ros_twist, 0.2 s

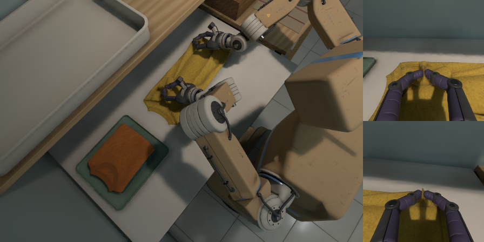R 616 -168 33, 87 8 -48, 9 -100 0, 1, tips 0 -11 145, 0 7 144. L 558 111 44, 87 11 -47, 11 -99 -1, 0, tips 0 9 144, 0 -7 144. Base. Camera 194 380 826, 27 -24 -93, -78 -63 -6

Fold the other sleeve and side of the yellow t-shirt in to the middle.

right_twist: {linear: {x: -0.002, y: 0.000, z: -0.002}, angular: {x: 0.00, y: 0.00, z: 0.00}}
right_gripper: {position: 0.000}
right_thumb: {thumb_x: 0.000, thumb_y: 0.000, thumb_z: 0.000}
right_index: {index_x: 0.000, index_y: 0.000, index_z: 0.000}
left_twist: {linear: {x: -0.006, y: 0.003, z: -0.013}, angular: {x: -0.01, y: -0.02, z: 0.05}}
left_gripper: {position: 0.000}
left_thumb: {thumb_x: 0.000, thumb_y: 0.000, thumb_z: 0.000}
left_index: {index_x: 0.000, index_y: 0.000, index_z: 0.000}
cmd_vel: {linear: {x: 0.000, y: 0.000}, angular: {z: 0.00}}
